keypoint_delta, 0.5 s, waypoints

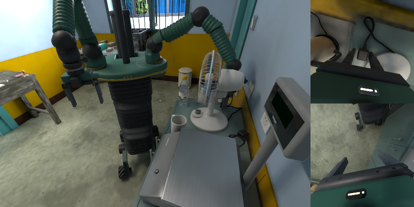R -329 353 539, 0 100 0, 99 0 16, 110. L 410 550 734, 2 100 0, -34 0 -94, 49. Base. Camera 583, -3 57 82, 100 5 0

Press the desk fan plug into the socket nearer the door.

R500500500500500500500500500 L501500500516500546483500455 B500500500
